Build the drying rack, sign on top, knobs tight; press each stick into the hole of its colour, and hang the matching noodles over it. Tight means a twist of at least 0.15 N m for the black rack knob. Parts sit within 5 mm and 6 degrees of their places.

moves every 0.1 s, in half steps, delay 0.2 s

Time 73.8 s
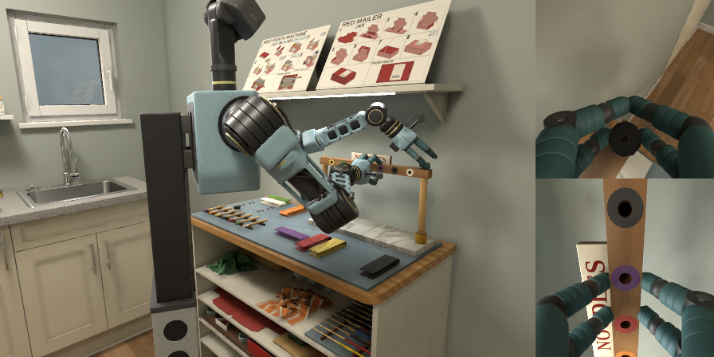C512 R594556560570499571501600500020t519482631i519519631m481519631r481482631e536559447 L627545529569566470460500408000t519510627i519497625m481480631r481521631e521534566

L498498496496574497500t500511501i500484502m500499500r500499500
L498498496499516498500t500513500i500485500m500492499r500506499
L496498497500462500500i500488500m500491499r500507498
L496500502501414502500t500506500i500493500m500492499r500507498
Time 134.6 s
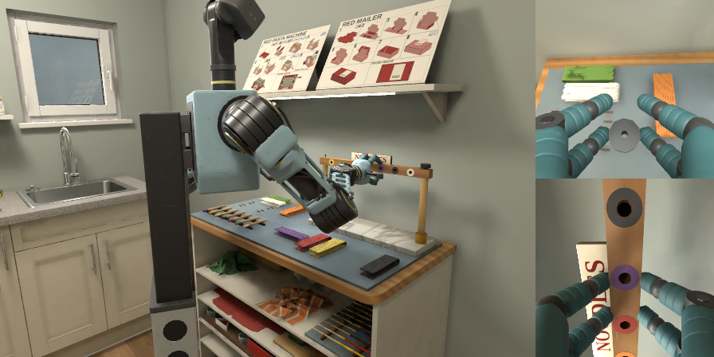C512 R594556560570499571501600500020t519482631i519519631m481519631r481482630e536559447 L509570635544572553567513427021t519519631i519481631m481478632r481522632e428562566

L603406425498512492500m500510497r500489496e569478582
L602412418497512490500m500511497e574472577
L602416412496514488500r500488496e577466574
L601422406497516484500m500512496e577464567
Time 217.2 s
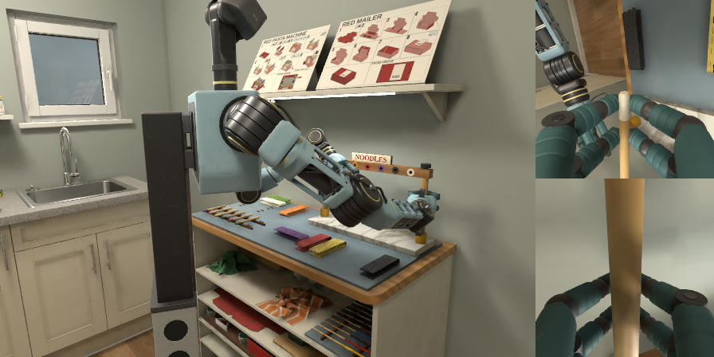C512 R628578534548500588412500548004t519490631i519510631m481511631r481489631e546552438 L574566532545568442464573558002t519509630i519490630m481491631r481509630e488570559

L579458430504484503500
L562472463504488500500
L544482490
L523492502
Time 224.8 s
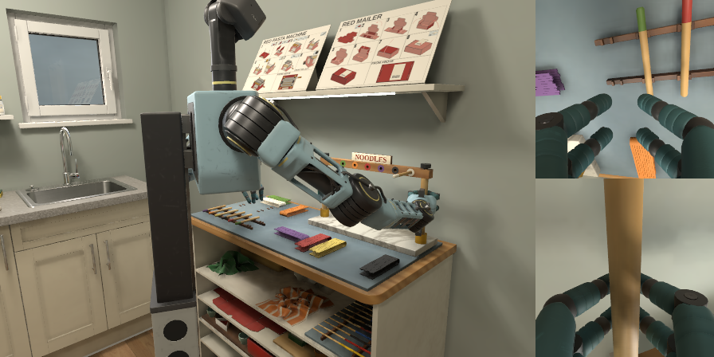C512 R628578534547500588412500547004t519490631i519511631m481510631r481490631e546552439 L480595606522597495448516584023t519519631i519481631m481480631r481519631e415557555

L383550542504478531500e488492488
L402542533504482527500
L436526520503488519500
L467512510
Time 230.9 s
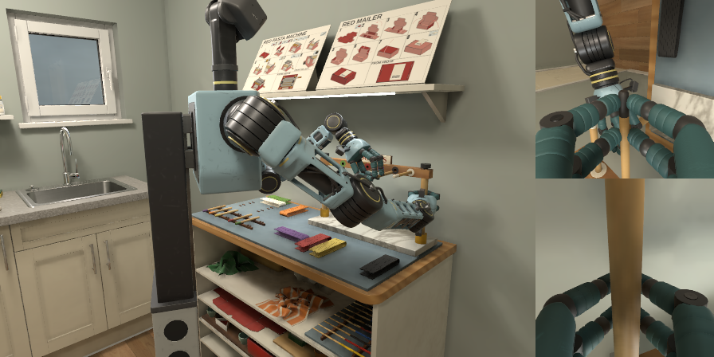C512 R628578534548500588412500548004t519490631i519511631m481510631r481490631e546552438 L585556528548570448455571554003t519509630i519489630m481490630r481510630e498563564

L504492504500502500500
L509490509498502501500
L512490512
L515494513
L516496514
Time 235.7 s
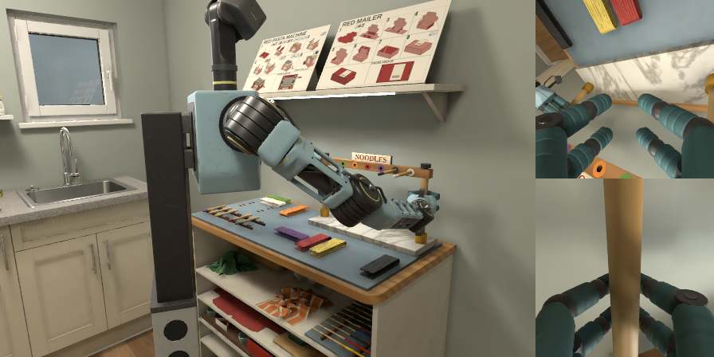C512 R628578534547500588412500547005t519489631i519511631m481510631r481489631e546552438 L540565580555580478480538590023t519520631i519480631m481480631r481519631e448564578

L376542588532500524500
L373544587528498526500
L373544587522496527500
L373544585518494527500
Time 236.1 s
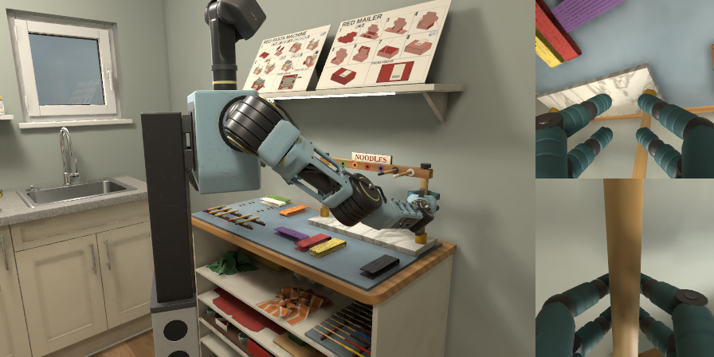C512 R628578534547500588412500547005t519489631i519511631m481510631r481489631e546552439 L519573596545589494477517596023t519520631i519480631m481480631r481519631e433561572

L372544583514492529500
L371546582510490529500
L370546580505488529500
L366548577503486528500
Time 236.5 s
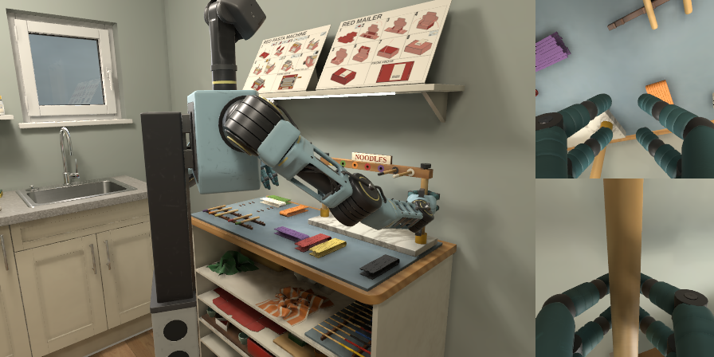C512 R628578534547500588412500547005t519489631i519511631m481510631r481489631e546552439 L497581611531595504472505596023t519520631i519480631m481480631r481519631e422557567

L365548575502482526500
L364550572500480522500
L363550570497476521500
L362552568495474518500
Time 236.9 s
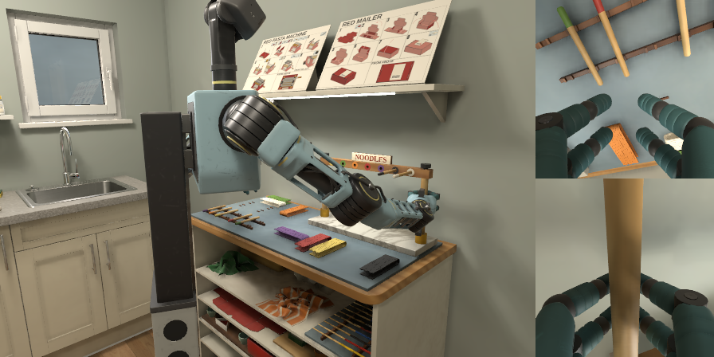C512 R628578534547500588412500547005t519489631i519511631m481510631r481489631e546552439 L474589625516599506463501593023t519520631i519480631m481480631r481519631e417553564

L361552566495472516500e494490505
L361552562494468514500
L363552556493466512500
L376548548493468512500
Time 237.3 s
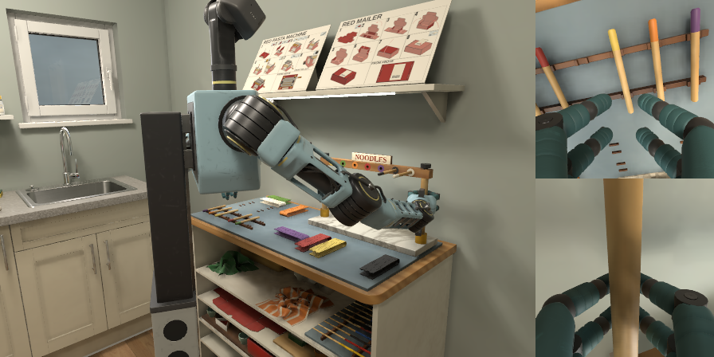C512 R628578534547500588412500547005t519489631i519511631m481510631r481489631e546552439 L450599636506600503448501586023t519520631i519480631m481480631r481519631e415551565

L396540538494472510500
L431526523497480508500
hold
hold
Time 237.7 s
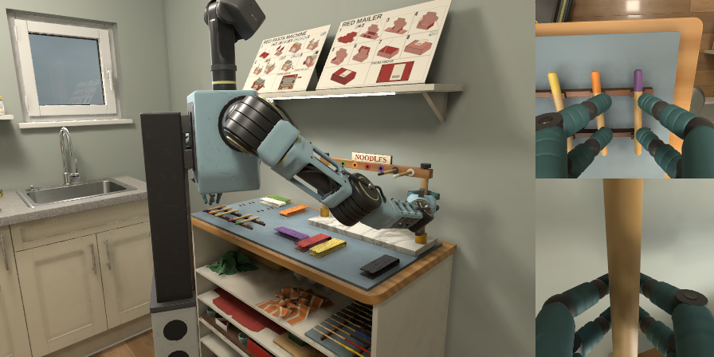C512 R628578534547500588412500547005t519489631i519511631m481510631r481489631e546552439 L431606644501600499435502576023t519520631i519480631m481480631r481519631e416549569

hold
hold
L496508497
L496518497
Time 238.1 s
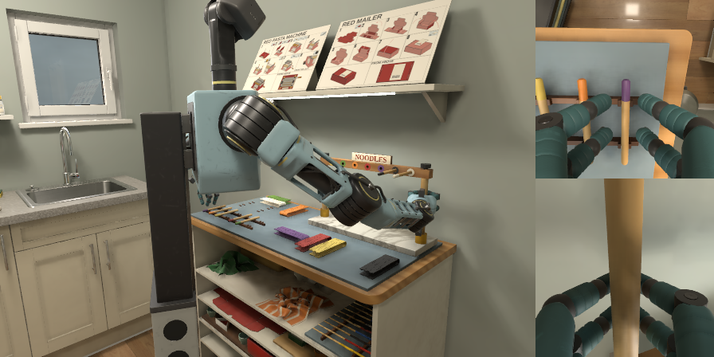C512 R628578534547500588412500547005t519489631i519511631m481510631r481489631e546552439 L430606644500600499433500575023t519520631i519480631m481480631r481519631e415549569

L496528497
L496532497502502499500
L496532497
L498526496t500495500i500504500m500505500r500495500
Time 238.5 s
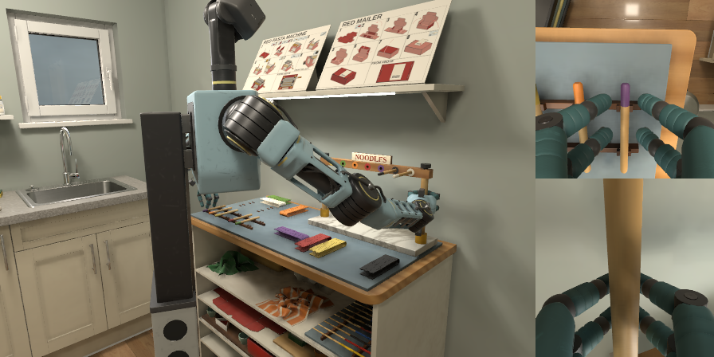C512 R628578534547500588412500547005t519489631i519511631m481510631r481489631e546552439 L430611644500600500434500575023t519520631i519480631m481480631r481519631e416550569

L498516496
Lt500495500m500505500
Lt500495500i500504501m500505500r500495500
Lt500495500i500504501m500505500r500495500
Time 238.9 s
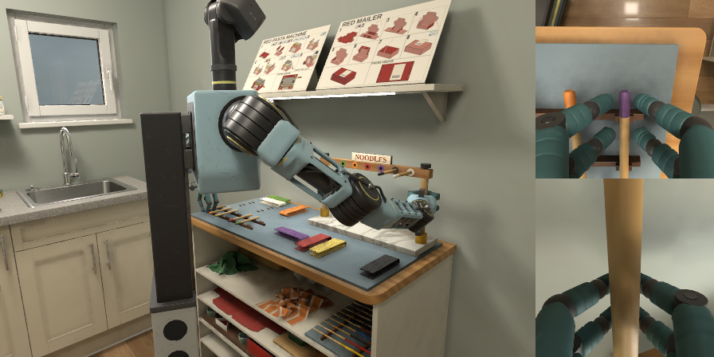C512 R628578534547500588412500547005t519489631i519511631m481510631r481489631e546552439 L430614644500600500434500575015t519515631i519483631m481484631r481515631e417551569

Lt500495500i500504500m500505500r500495500
Lt500495500i500505500m500505500r500495500
Lt500499500i500506500m500500499r500499500
Lt500495498i500507497m500508497r500493497
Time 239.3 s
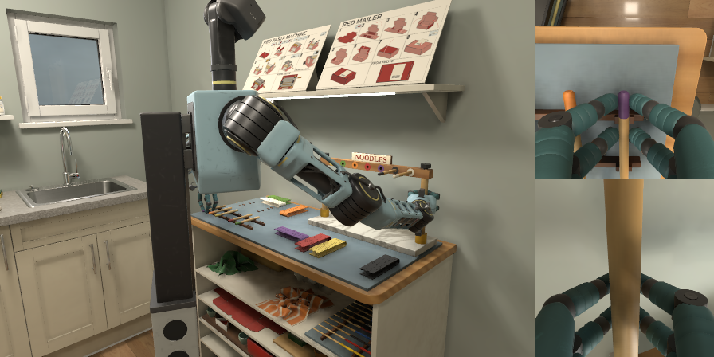C512 R628578534547500588412500547005t519489631i519511631m481510631r481489631e546552439 L430614644500600500434500575008t519510632i519487631m481488632r481511631e417551569

Lt500488494i500517491m500518491r500483491
Lt500481490i500526485m500528485r500474485
Lt500481490i500527484m500528484r500473484
L499496498
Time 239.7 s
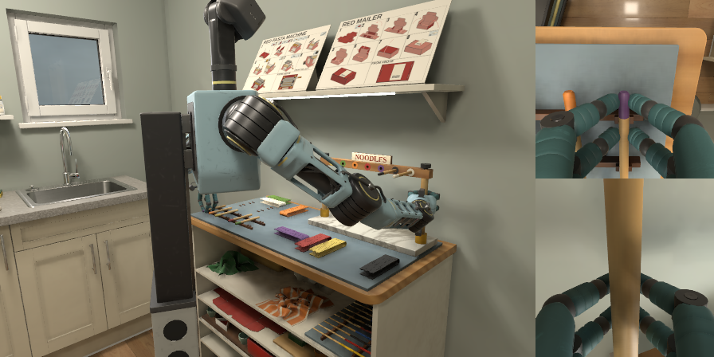C512 R628578534547500588412500547005t519489631i519511631m481510631r481489631e546552439 L430614644500600500434500575004t519509631i519489631m481489631r481510631e417551569

L501482497
L504464496502502499500
L524446490503512496500
L547434483505522493500
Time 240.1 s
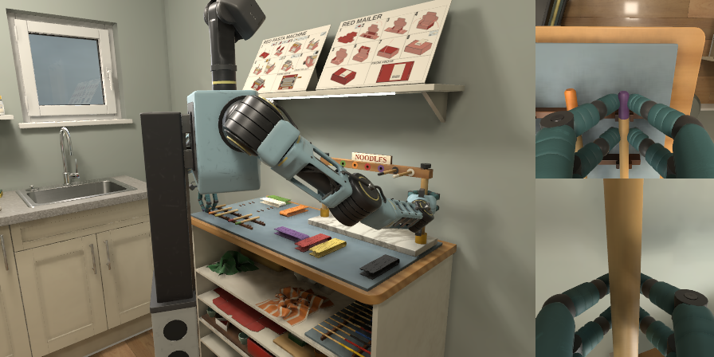C512 R628578534547500588412500547005t519489631i519511631m481510631r481489631e546552439 L430612644500600500434500575004t519509631i519489631m481489631r481509630e416550568

L579428475510534488500
L604428467512544483500
L622430458513548480500
L630430452512550479500
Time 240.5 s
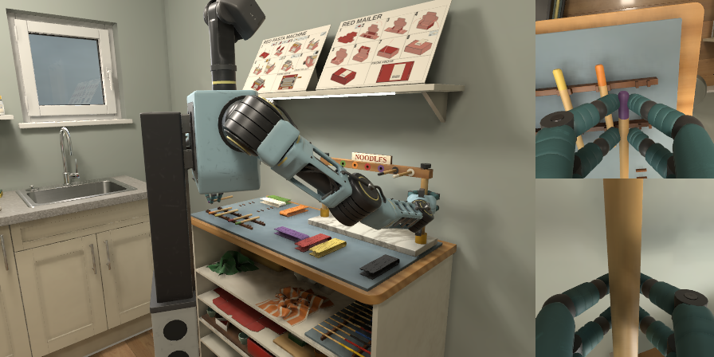C512 R628578534547500588412500547005t519489631i519511631m481510631r481489631e546552439 L442600641506600505448499586004t519509631i519489631m481489631r481509630e414550565

L629432445511546477500
L629434441509542478500
L627436437508538476500
L627438433506534475500
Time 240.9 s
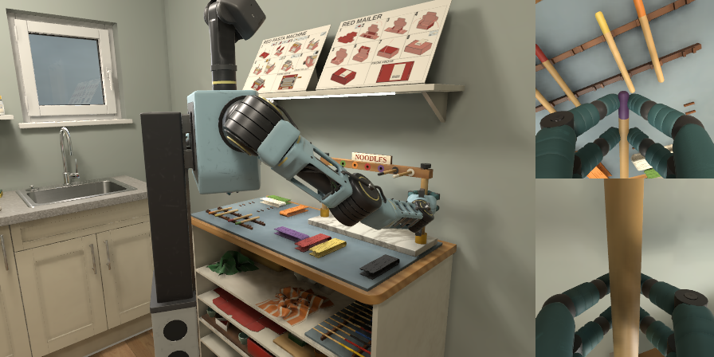C512 R628578534548500588412500548005t519489631i519511631m481510631r481489631e546552439 L465588633520598509474496596004t519509631i519489631m481489631r481509630e414551564

L625440427502530472500
L625442423499526471500
L622444418495524471500e538524519
L620446414493520472500
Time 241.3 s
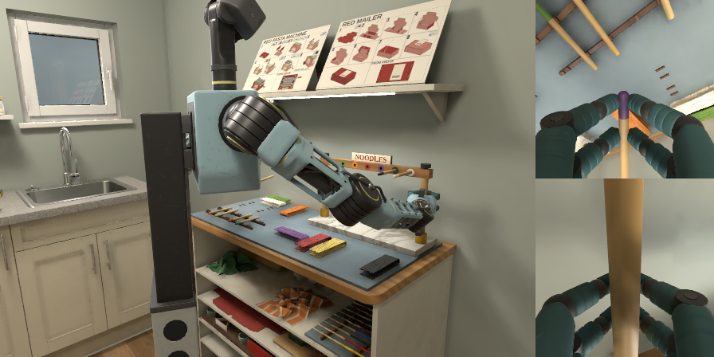C512 R628578534548500588412500548005t519489631i519511631m481510631r481489631e546552439 L488578621535593507492496600004t519509631i519489631m481489631r481509630e418554566

L617448411489516472500
L617450407485514474500
L614454401479510475500
L612458398473508477500
